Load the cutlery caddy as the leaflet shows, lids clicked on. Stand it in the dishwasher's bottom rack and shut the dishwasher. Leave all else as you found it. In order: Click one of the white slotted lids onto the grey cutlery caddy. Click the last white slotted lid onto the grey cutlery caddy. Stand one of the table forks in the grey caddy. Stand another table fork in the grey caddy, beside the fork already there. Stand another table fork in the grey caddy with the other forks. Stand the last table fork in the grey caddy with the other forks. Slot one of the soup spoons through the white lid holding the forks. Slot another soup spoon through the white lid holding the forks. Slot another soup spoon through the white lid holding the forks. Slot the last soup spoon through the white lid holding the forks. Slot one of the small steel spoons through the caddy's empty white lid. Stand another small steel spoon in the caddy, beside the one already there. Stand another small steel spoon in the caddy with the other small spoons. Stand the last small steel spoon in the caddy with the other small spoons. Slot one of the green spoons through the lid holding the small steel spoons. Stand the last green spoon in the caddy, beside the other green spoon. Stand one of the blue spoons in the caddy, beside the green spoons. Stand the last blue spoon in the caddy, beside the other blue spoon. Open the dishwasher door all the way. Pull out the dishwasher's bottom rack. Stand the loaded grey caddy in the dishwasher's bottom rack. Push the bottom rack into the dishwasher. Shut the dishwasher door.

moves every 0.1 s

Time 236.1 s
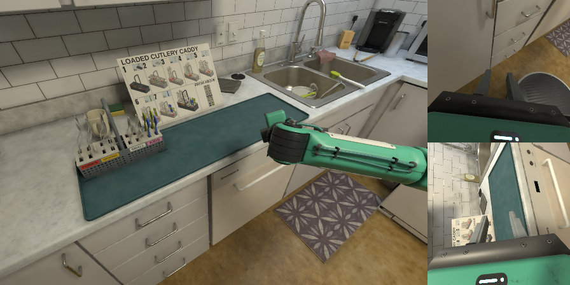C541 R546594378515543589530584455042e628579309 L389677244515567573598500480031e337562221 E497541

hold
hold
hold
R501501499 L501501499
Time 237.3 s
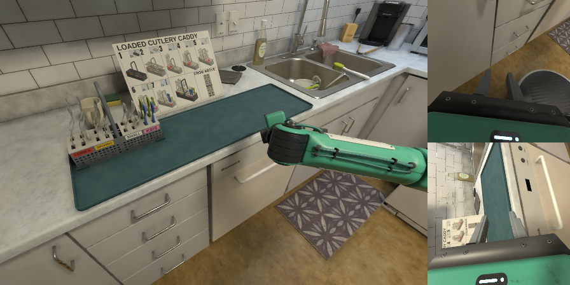C541 R545595378515543589530584454042e628578309 L389678244515567573598500480031e336561222 E497541

R501523499e500523499 L501523500e500524501
R501520499e500520500 L500520499e500521501
R501518499e500519500 L500518498e500519500
R501517499e500519500 L501518499e500518500
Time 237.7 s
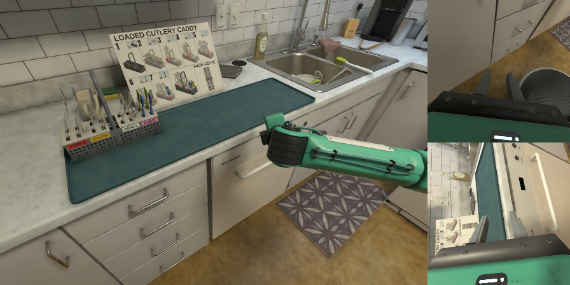C541 R545596378515543589530584455042e628579309 L389679244515567573598500480031e336563222 E497541

R501517499e500519500 L501518500e500518499
R501519499e500520500 L500519499e500519500
R501518499e500519500 L500517499e500518500
R501517499e500518500 L501517499e500518500
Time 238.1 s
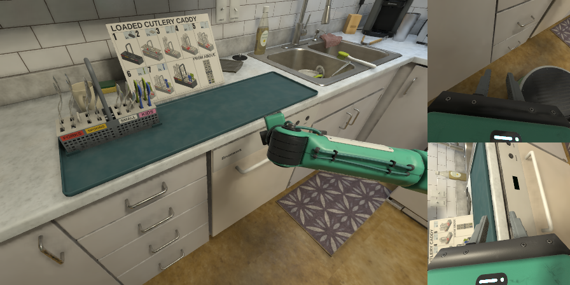C541 R546596378515543589530584455042e628579309 L389679244515567573598500480031e336563222 E497541

R501517499e500518501 L501518500e500518500
R501519499e500520501 L500519500e500519499
R500521499e500522501 L500521499e500521499
R500522499e499523500 L501522499e500523500
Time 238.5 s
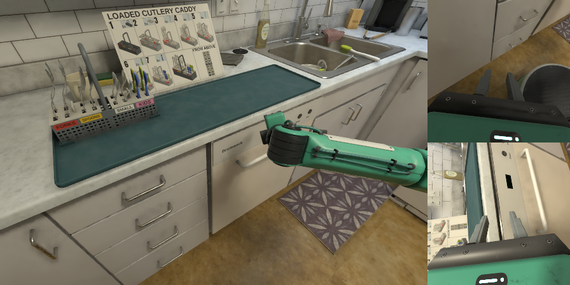C541 R545596378515543589530584454042e628578309 L389679244515567573598500480031e336562222 E497541

R501521499e500522500 L501521500e500522500
R501519500e500521500 L500519500e500519500
R501519499e500520500 L500519499e500519500
R501518499e500519500 L500518499e500519500
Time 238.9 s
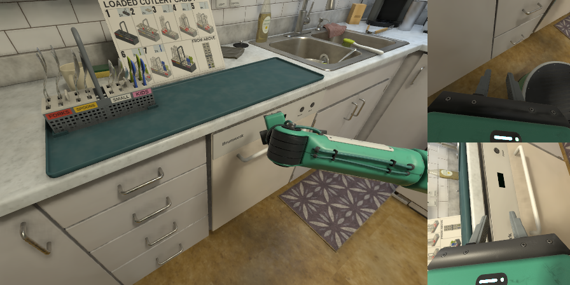C541 R546596378515543589530584454042e628579309 L389679244515567573598500480031e336562222 E497541

R501519499e500520500 L501519500e500520500
R500518499e500520501 L501518500e500519499
R500521499e500522500 L501521499e500521500
R501520499e500521500 L500520499e500520500
